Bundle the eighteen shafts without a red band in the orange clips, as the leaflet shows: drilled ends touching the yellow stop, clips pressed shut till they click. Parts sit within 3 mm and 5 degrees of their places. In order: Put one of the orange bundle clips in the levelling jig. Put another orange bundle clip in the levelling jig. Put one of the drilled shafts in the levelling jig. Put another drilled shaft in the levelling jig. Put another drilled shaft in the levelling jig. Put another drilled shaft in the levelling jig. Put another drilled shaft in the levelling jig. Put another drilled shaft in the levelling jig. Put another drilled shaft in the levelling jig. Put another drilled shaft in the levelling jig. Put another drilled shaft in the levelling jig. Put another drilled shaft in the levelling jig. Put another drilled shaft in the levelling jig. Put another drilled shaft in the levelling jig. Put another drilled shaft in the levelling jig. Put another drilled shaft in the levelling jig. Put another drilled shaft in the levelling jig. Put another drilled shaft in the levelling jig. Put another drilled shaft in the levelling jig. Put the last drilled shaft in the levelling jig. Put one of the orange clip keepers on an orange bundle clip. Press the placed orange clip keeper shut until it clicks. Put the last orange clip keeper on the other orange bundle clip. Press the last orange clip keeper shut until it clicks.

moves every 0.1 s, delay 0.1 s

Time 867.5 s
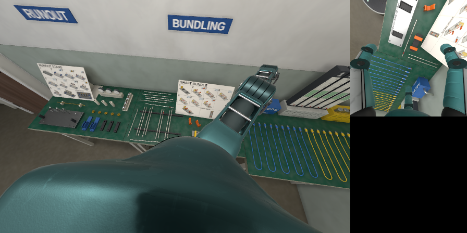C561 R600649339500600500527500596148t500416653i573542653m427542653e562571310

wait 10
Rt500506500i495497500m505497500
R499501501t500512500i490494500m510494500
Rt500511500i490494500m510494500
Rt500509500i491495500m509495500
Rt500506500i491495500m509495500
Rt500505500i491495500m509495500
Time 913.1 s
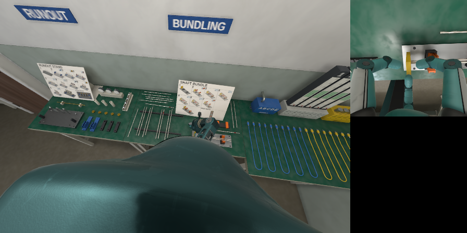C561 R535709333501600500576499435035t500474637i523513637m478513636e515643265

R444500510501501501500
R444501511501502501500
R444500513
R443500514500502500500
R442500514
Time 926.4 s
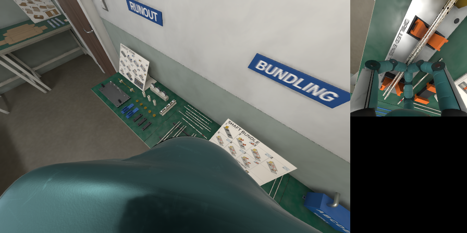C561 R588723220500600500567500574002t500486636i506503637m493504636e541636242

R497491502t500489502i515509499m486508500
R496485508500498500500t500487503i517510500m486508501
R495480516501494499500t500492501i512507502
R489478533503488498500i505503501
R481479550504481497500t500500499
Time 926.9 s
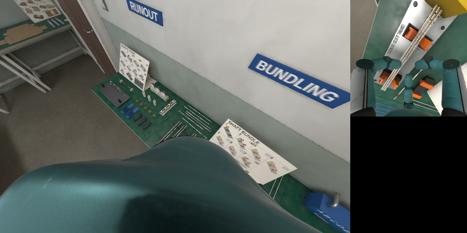C561 R585715228501600502560498580034t500474637i522513636m479512636e531640246

R471484561506475497500
R463490565508471497500
R459495562509469497500
R459499555509469498500
R461501550509468500500
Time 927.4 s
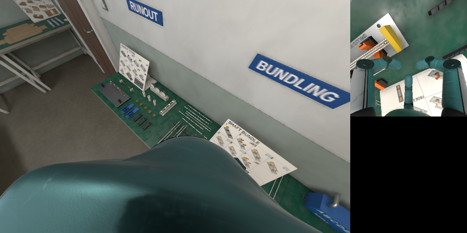C561 R567710260502599515512485598034t500474637i522513636m479512636e506645248

R463501546510468501500
R466501543510468502500
R467502542509469502500
R468507542509469503500
R469513540509469504500
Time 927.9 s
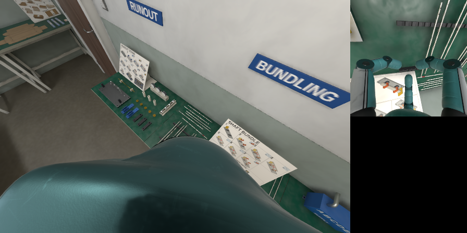C561 R548711284486595527458470585034t500474637i522513636m479512636e498645242

R472519535507472505500
R476522529506477504500
R483522520504485503500
R489521512503491502500
R495516505
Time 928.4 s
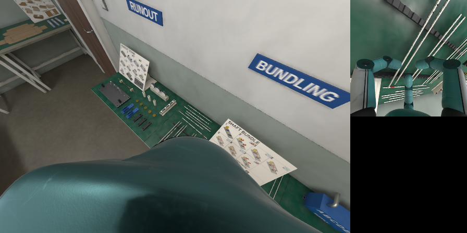C561 R537722297470592527433460562034t500474637i522513636m479512636e501645244

R498511501
R500506500500500500500
hold
hold
hold
R499504500t500506500i496498500m504498500
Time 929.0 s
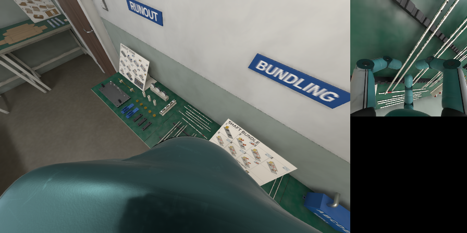C561 R536725298470591527432459561034t500474637i522513636m479512636e502645244

R499508501500501500500
R500508501i496497500m504498500
R500506501t500503500i496497500m504498500
R500504500t500503500i496497500m504498500
R500503500t500503500i496497500m504498500
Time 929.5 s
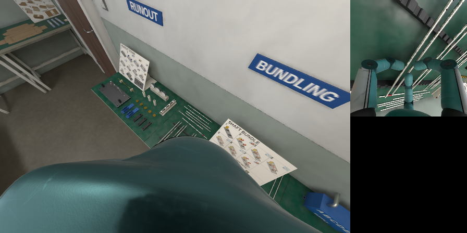C561 R536728298470591528433459562022t500481637i517510637m483510636e502645245

Rt500504500i496497500m504498500
Rt500504500i496497500m504498500
Rt500504500i496497500m504498500
Rt500504500i495497500m504498500
Rt500504500i495497500m504498500
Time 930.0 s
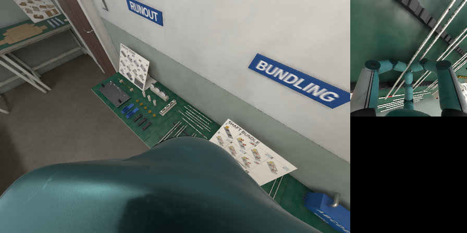C561 R536729298470591528433459562009t500487637i511506637m489506636e503645245

Rt500499500i495497500m504498500
Ri495497499m505497499
Rt500499499m505497499
Rt500503498i497498497m502499498
R500499500t500505497i495497495m504498496
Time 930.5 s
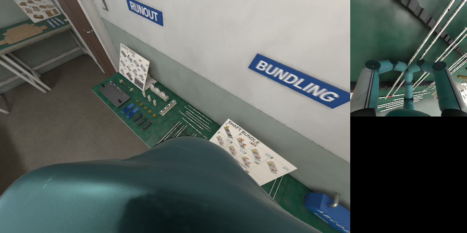C561 R536729298470591528433459562004t500486637i507504637m493504637e503645245

R500496500i495497496
R500493500
R500489500
R498482499499500499500
R495476498498499498500
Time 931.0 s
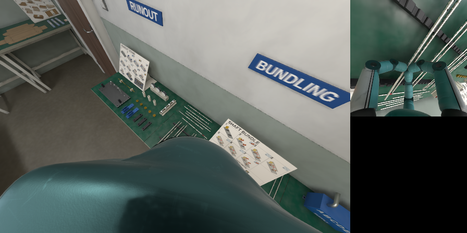C561 R536725298470591527433460562003t500487636i507504637m493504637e501645244

R491471496496497495500
R488468495494496493500
R490469493493499492500
R498473492493503492500
R511481490494510494500
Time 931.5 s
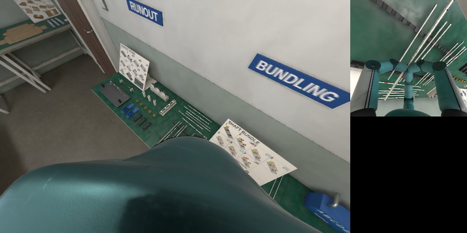C561 R532709295481597518427474563003t500487636i507504637m493504637e499644238

R524489486495518497500
R536496477495526498500
R543500467495533498500
R547500457495538498500
R548500449495539498500
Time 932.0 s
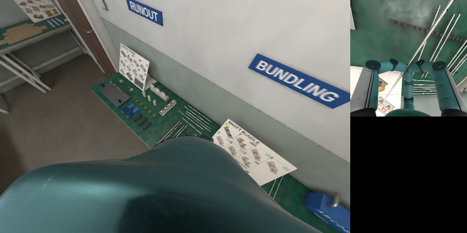C561 R549705282493599514462484591003t500487636i507504637m493504637e500645244

R548501444495539498500
R547501441494538499500
R546502438495536500500
R544503436495533501500
R538505435495529501500
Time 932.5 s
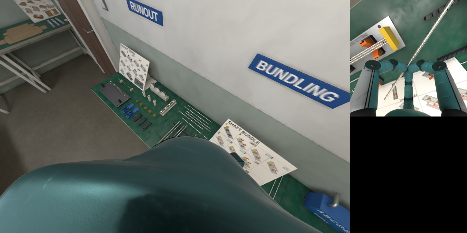C561 R574706250502600508530492595003t500487636i507504637m493504637e516644249

R533508436496525501500
R525512442496521501500
R517514451496517501500
R510516466497511501500
R505516481498506501500
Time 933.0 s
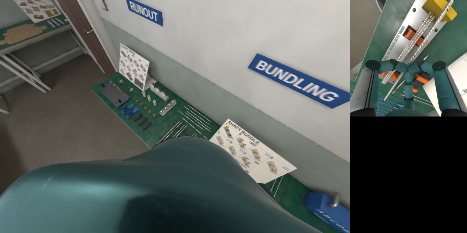C561 R587712220501600502565498576003t500487636i507504637m493504637e536639242

R502513492
R501508498
R500504500
hold
hold
